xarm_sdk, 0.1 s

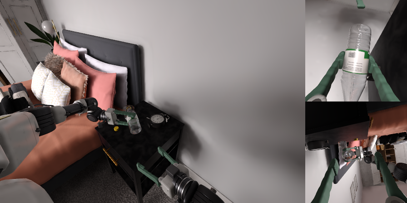R 494 223 120, 25 92 -31, -97 26 0, 100. L 635 449 115, 39 -92 0, 1 1 -100, 57. Camera 256 50 626, 67 46 -58, 57 -82 0
right.set_servo_cartesian([494.3, 222.8, 119.8, -179.5, 72.0, -104.5])
right.set_gripper_position(685)
left.set_servo_cartesian([635.0, 448.9, 114.6, -90.2, 0.6, -157.2])
left.set_gripper_position(393)

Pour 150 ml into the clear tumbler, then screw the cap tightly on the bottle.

right.set_servo_cartesian([494.1, 222.8, 120.0, -179.4, 72.0, -104.5])
left.set_servo_cartesian([635.1, 448.0, 115.4, -90.2, 0.2, -157.2])
left.set_gripper_position(384)
